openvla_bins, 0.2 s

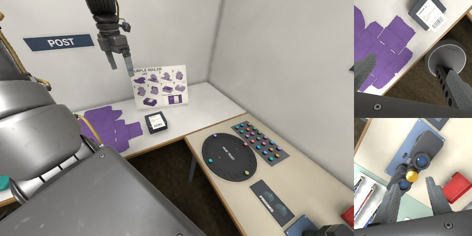R 488 276 190, -1 72 69, 29 -66 69, 40. L -228 -201 491, 0 72 69, 80 42 -44, 110. Base. Head 37 44. Camera 1464, 0 -72 -69

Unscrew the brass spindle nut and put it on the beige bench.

137 133 126 129 186 184 92 128 128 128 128 128 128 255 128 128 128 128 128
